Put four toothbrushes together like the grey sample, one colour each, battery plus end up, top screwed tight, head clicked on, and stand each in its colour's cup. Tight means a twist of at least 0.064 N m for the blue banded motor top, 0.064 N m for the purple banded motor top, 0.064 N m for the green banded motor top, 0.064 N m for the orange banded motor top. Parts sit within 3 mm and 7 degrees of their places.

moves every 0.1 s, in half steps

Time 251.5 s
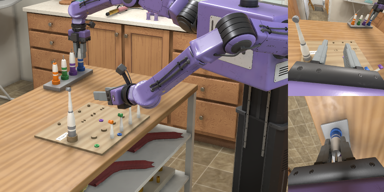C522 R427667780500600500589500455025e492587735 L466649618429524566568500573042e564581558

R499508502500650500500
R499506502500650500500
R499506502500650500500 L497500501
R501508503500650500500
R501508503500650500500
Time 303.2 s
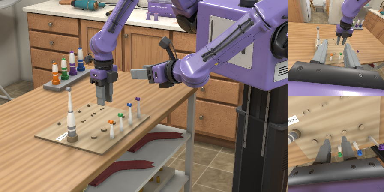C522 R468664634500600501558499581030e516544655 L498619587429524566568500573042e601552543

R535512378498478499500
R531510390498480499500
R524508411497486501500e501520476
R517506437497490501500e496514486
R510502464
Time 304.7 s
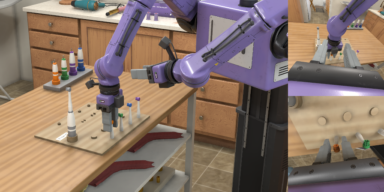C522 R474679610500600500545499589030e513556642 L498619587429524566568500573042e601552543

R500554500
R501538503
R502522501
R500510500
hold
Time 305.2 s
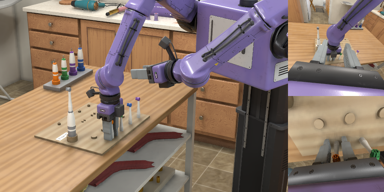C522 R474686610500600500545500589030e510561640 L498619587429524566568500573042e601552543

R500500500500500500486
hold
hold
hold
R500500500500500500490
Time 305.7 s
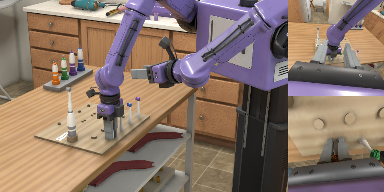C522 R474686610500600500545500589016e510561640 L498619587429524566568500573042e601552543

hold
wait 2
R500480500
R500462500
R497448505
R493450514e516466517
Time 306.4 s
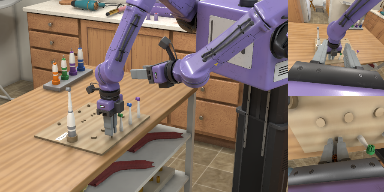C522 R474681610500600500545500589013e512558642 L498619587429524566568500573042e601552543

R480456537
R465462563
R450468591
R440472609500498500500
R435474619
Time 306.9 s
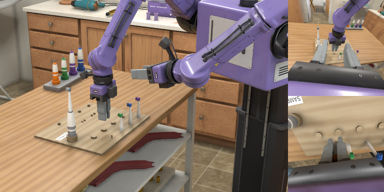C522 R467673624500600500544500590013e509551651 L498619587429524566568500573042e601552543

R433476623e464480572
R431476622e467484571
R433476623e470488570
R432476620e472492575
R431476622e472494574
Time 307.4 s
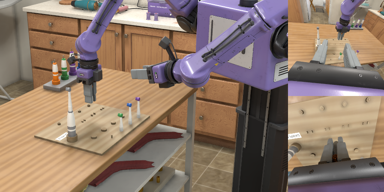C522 R452668650500600500544500590013e502547668 L498619587429524566568500573042e601552543

R433476623e474500575
R433474623e475502573
R433476623e478508572
R433476623502498501500e479512570
R433476623e477516569
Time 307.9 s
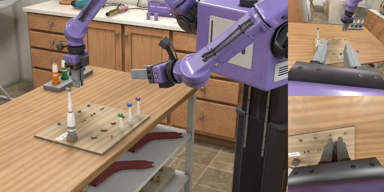C522 R437662676500600500544500590013e496548684 L498619587429524566568500573042e601552543

R433476623e478520568
R431476622e479526566
R434476621e477532565
R434476621e478538563
R434474621e477542560
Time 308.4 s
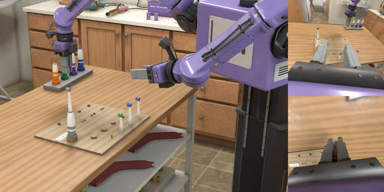C522 R424658699500600500543500590013e491554698 L498619587429524566568500573042e601552543

R433476623e474554558
R432476620e471562555
R437478616e471570550
R441480604502498501500
R454484582
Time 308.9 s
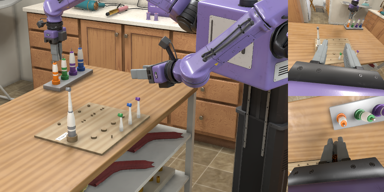C522 R409652727501600500543500590013e486567710 L498619587429524566568500573042e601552543

R467488559
R482492534
hold
hold
hold
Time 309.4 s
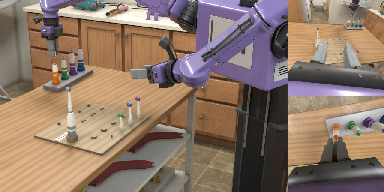C522 R405651735500600500542500591013e483575713 L498619587429524566568500573042e601552543

hold
R498514499
R497526501
R499536502
R499538502
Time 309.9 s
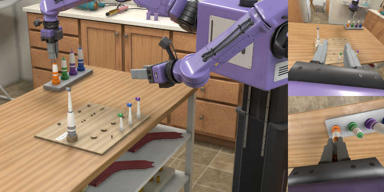C522 R404655735500600500542499591013e482577713 L498619587429524566568500573042e601552543

R500534500
R500528500
R500524500
R500524500
R499524502
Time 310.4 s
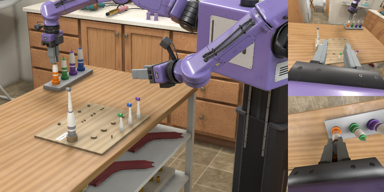C522 R405659734500600501542500591013e482580713 L498619587429524566568500573042e601552543

hold
hold
hold
R499508502
R499500502
R499492502
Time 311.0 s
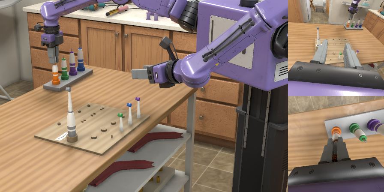C522 R404659735500600500542500591013e482580713 L498619587429524566568500573042e601552543

R499486502
hold
hold
hold
hold
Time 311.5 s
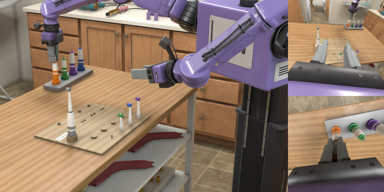C522 R404657735500600500542500591013e482579713 L498619587429524566568500573042e601552543

hold
hold
hold
R501504498
R500510500
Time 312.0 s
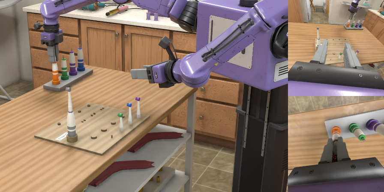C522 R404658735500600500542500591013e482579713 L498619587429524566568500573042e601552543

R500512500
R500508500500500500514
R500502500500500500513
hold
hold
